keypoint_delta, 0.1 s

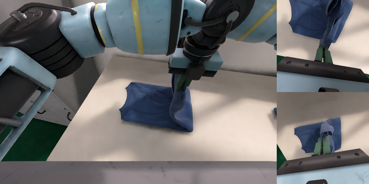R 163 264 379, 2 100 9, 99 0 -14, 4. L 137 264 225, 1 100 0, 99 -1 -14, 5. Base. Head 0 52. Camera 1303, 0 79 62, 100 0 0

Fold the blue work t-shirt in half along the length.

R483511501514501499505499501 L485511502501500499510501497 B500500500
